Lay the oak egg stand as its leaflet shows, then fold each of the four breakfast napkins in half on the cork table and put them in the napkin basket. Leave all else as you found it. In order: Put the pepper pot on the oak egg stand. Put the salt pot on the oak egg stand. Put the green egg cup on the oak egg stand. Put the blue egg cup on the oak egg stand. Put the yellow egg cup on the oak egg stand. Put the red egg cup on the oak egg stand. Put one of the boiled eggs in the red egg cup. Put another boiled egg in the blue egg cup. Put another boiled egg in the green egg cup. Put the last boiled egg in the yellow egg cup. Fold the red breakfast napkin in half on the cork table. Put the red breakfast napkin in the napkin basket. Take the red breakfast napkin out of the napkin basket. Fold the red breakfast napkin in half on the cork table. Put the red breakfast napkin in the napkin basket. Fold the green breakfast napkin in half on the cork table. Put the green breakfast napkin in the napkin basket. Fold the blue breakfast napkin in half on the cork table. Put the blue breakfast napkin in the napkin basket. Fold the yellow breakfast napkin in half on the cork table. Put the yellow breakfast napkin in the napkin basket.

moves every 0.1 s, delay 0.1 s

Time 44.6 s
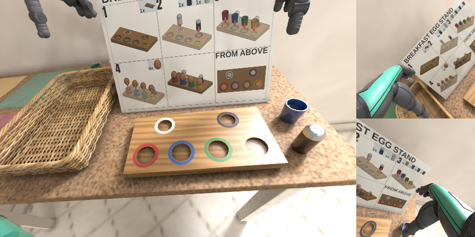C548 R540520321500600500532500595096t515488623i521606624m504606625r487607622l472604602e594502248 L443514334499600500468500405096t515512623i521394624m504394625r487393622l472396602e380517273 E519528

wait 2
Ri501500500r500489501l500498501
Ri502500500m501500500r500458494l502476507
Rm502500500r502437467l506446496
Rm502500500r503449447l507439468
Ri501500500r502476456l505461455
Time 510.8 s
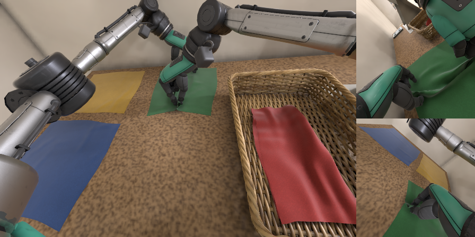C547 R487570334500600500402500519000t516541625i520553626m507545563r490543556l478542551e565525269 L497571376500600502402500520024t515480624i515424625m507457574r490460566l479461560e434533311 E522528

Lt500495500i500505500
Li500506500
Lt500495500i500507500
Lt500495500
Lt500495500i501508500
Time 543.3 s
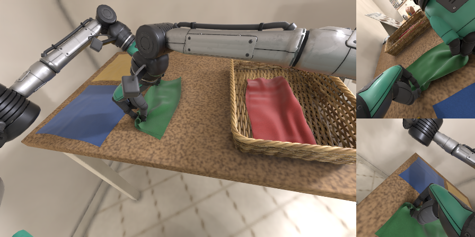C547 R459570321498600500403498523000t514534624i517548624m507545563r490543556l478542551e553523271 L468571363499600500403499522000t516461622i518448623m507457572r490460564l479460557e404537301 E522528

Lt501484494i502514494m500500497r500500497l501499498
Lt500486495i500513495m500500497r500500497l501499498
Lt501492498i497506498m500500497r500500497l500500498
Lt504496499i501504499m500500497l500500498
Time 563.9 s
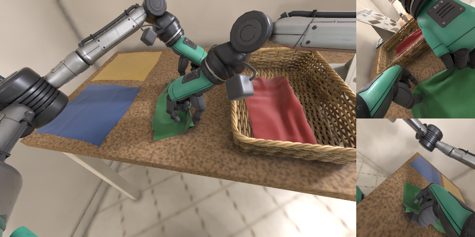C547 R492568313492600502403492522014t515526624i515567625m506543574r490540566l479539560e586521258 L501568348491600502403491522015t515474624i515432625m506456574r490460566l479461560e417536307 E522528

R501497499 L502496499e500495500
R501495500 L501495500
R500493500 L500493500500500499500
R499491499500500498500 L499490500499500498500
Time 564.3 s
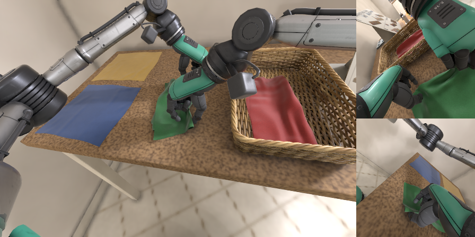C547 R493567313492600502403492522014t515526624i515567625m506543574r490540566l479539560e586520258 L502567348491600502403491522015t515474624i515433625m506456574r490460566l479461560e418535307 E522528

R498487499499500497500 L498486501499500497500
R495485499499500497500e491486503 L495485503500500497500
R490486499499500497500 L489485505500500497500
R485488498499500497500 L485487506499500497500
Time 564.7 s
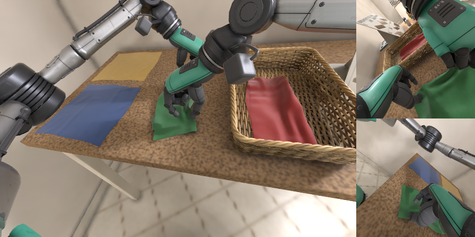C547 R492562313495600501403495522014t515526624i515567625m506543574r490540566l479539560e584516258 L501562349495600501403495522015t515474624i515433625m506456574r490460566l479461560e417534307 E522528

R482489498500500498500 L483489507499500498500
R482491497500500498500 L483491507500500498500
R484492497 L484492506
R487494498500500499500 L488494505
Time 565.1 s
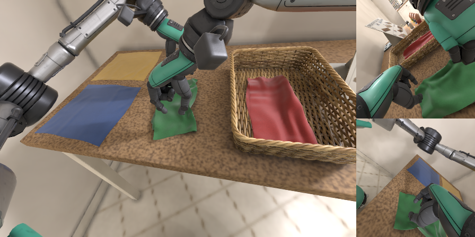C547 R485557312499600500403499522014t515526624i515567625m506543574r490540566l479539560e578512261 L494557352499600501403499522015t515474624i515433625m506456574r490460566l479461560e414533306 E522528

R491495498 L491495504499500500500
R494497499 L494497502
hold
L500500500
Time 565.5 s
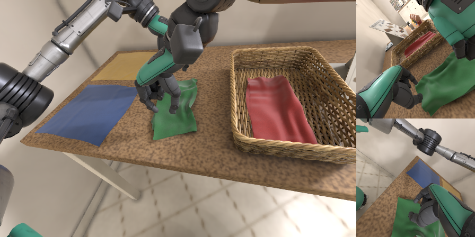C547 R481555311500600500403500522014t515526624i515567625m506543574r490540566l479539560e574511262 L490555354500600500403500522015t515474624i515433625m506456574r490460566l479461560e413533306 E522528

R500499499 L500500500
hold
hold
hold
L500499499
R500499500
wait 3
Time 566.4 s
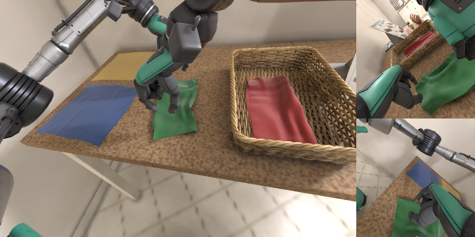C547 R480555311500600500403500522014t515526624i515567625m506543574r490540566l479539560e574511262 L490555354499600500403499522015t515474624i515433625m506456574r490460566l479461560e413533306 E522528

R500502498500498500500t500494500i500506500 L500500500t500505500i500494500
R500504497500495500500t500491500i500509500 L499501500t500508500i500491500
R500506495500492500500 L498503501501500501500
R500508494500491500500e499506502 L498503501501500502500i500496500
R501511493500489500500 L498503501501500502500
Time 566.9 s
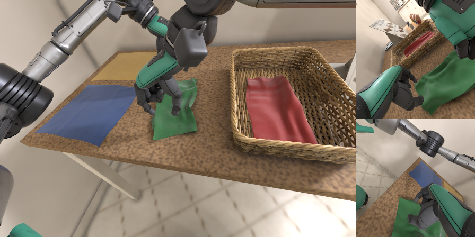C547 R480557310500600500401500516025t515519624i515575625m506543574r490540566l479539560e574513263 L489556354499600500403499522025t515481624i515425625m506456574r490460566l479461560e412533305 E522528

R501511492500487500500 L497504502501500503500
R500512492500487500500 L496505502500500503500
R500511494500487500500 L497504502500500502500
R500511495500490500500 L497504502501500502500
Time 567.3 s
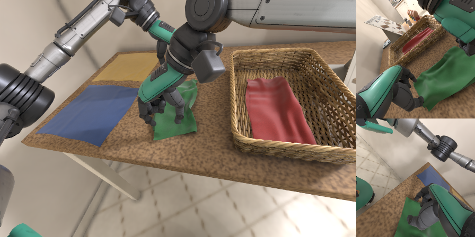C547 R481561308500600500400500500027t515518624i515576625m506543574r490540566l479539560e574518264 L488558355495600501403495522027t515482624i515424625m506456574r490460566l479461560e413533306 E522528

R500511496500494500500 L497504502501500503500
R500507497 L498502501
hold
hold
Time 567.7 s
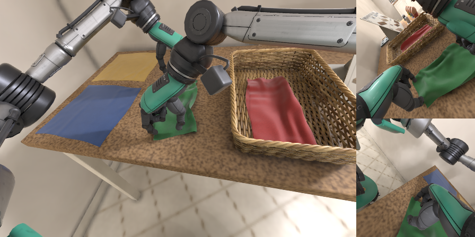C547 R481566306500600500401500488027t515518624i515576625m506543574r490540566l479539560e573522265 L487560356492600502403492522027t515482624i515424625m506456574r490460566l479461560e413533306 E522528

R500504500 L499501500500500501500
R500509499 L498503500
R500510499e501501500 L498503501500500501500
R500506500 L499501501501500501500
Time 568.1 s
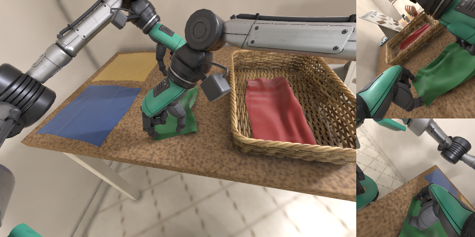C547 R481569305500600500401500488027t515518624i515576625m506543574r490540566l479539560e573523265 L486561356491600502403491522027t515482624i515424625m506456574r490460566l479461560e413533306 E522528

R500503500
L500499499
hold
Ri499500500
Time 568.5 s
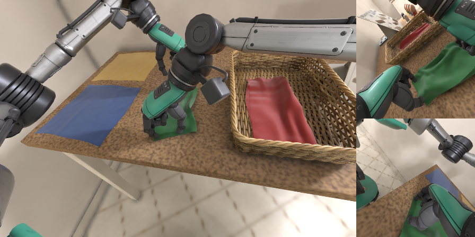C547 R481570305500600500401500488028t515517624i515576625m506543574r490540566l479539560e573522265 L486561356490599503403490522027t515482624i515424625m506456574r490460566l479461560e413533306 E522528

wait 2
R502501500500500499500t500506500i500495500
R503501500500500498500t500512500i500489500
R503502501
R504502501t500510500i501487500
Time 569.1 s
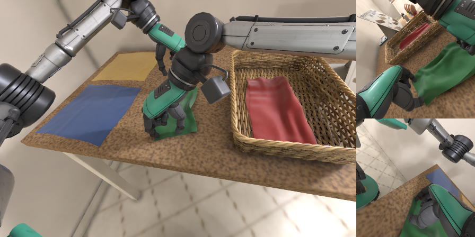C547 R481570305501600500401501488019t515525624i514575626m506543574r490540566l479539560e574522265 L486561356490599503403490522027t515482624i515424625m506456574r490460566l479461560e413533306 E522528

R505502501t500503499i501492498
R505503501t501516495i503478494m500500498r500500498l500500498
R505503501t503528488i505467487m501500497r500500497
R504501500t503529487i505469486m501500497l501500497
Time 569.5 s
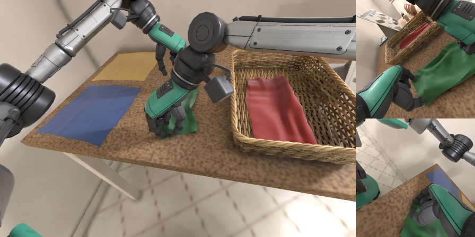C547 R483570306501600500401501488000t516538622i516559623m506543572r490540565l479539559e574522265 L486561356490599503403490522027t515482624i515424625m506456574r490460566l479461560e413533306 E522528

R503499499t503521490i503479490m500500497r500500497
R503499500i500480490m500500497r500500497l501501498
R503500500t503521490i502478490m500500497l500500498
R503500500t504520491i504480491m500500497r500500497l500500498
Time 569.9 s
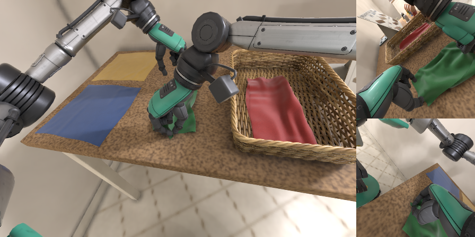C547 R484570306501600500401501488000t514541621i517555622m506543568r491540561l479540556e575522264 L486561356490599503403490522027t515482624i515424625m506456574r490460566l479461560e413533306 E522528

Rt503516494i502483493m500500497l500500498
Rt503513496i502487495m500500497r499500497l500501498
Rt502508498i501492497m500500497l500501498
Rt502505499i501495499m500501498r500501498l500501498
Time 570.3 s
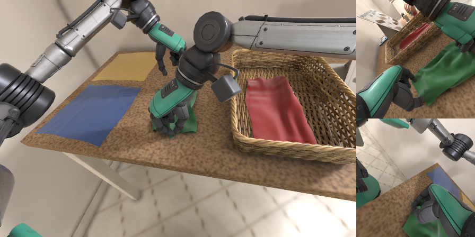C547 R485570306501600500401501488000t514541622i517555623m507543565r490540558l479540553e576523264 L486561356490599503403490522027t515482624i515424625m506456574r490460566l479461560e413533306 E522528

Rt502502500i500497500l500501498
R501500500t502504499i501495499m500502499
R502500500t502506498i501494498r499501499
R503500501t502507498
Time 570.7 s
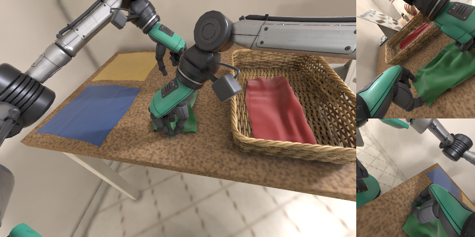C547 R485570306501600500401501488000t514540622i517555624m507545563r490541557l478542551e576523264 L486561356490599503403490522027t515482624i515424625m506456574r490460566l479461560e413533306 E522528

R503500501r499501499
R503500500r500502499
hold
hold
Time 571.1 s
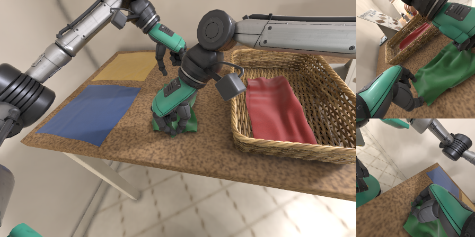C547 R486570306501600500401501488000t514541623i517555624m507545563r490543556l478542551e577523264 L486561356490599503403490522027t515482624i515424625m506456574r490460566l479461560e413533306 E522528

R499500500 L499500500
R497499500500501500500 L498502500500500501500
R495497500500502500500 L497503499500500502500
R493495500500503500500 L496505498500500503500
R491494500500504501500 L495507498501500504500e496497498
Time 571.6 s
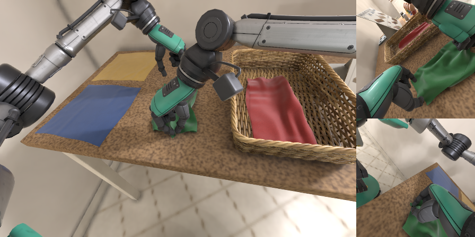C547 R485570306501600500401501489000t514541623i517555624m507545563r490543556l478542551e576522264 L485562356489599503403488522027t515482624i515424625m506456574r490460566l479461560e413533306 E522528

R489493500500505501500 L495510498501500504500
R488492500500505501500 L496511498501500503500
R488492500500505500500 L497511499
R490493500500504500500e495490500 L499510499
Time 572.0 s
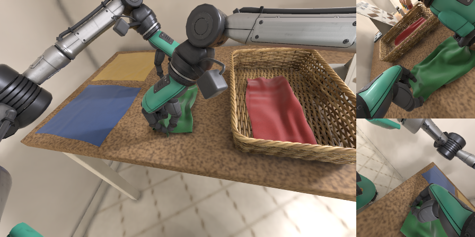C547 R480567306500600500400500496000t514541623i517555624m507545563r490543556l478542551e574520265 L483566356483599504404483522027t515482624i515424625m506456574r490460566l479461560e411533305 E522528

R493495500501503501500 L500507499
R495497500500503501500 L500505500
hold
R499499500
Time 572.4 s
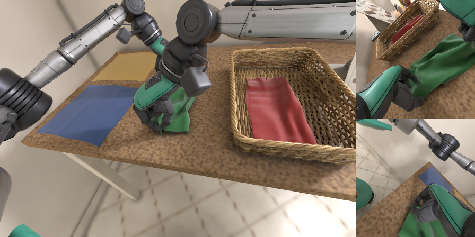C547 R477565306500600500400500501000t514541623i517555624m507545563r490543556l478542551e572518265 L483569356483598504404483522027t515482624i515424625m506456574r490460566l479461560e411534305 E522528

hold
hold
R498500500501501500500 L497501500
R495500501 L495501501
R491500501500502500500 L492501502
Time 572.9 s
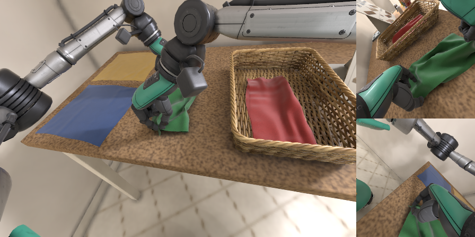C547 R476565307500600500400500503000t514541623i517555624m507545563r490543556l478542551e572517265 L482569356483599504404483522027t515482624i515423625m506456574r490460566l479461560e410535305 E522528

R489500502500504500500 L489501502
R487500503500505499500 L487501502
R485499502500505500500 L487501502
R485499502500506500500 L485501503i500503500
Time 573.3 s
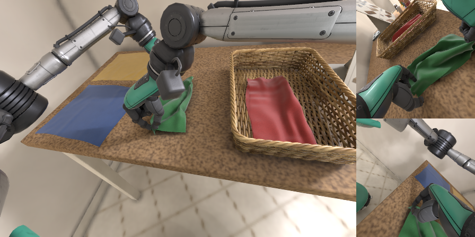C547 R471565308500600500400500508000t514541623i517555624m507545563r490543556l478542551e568516266 L478569357484599504404483522028t515482624i515422625m506456574r490460566l479461560e409535304 E522528

R485500503500506500500 L485501503
R484500503500505500500 L485501503i500504500
R485500502500505500500 L485501503
R487500502501505500500e489500503 L487501503
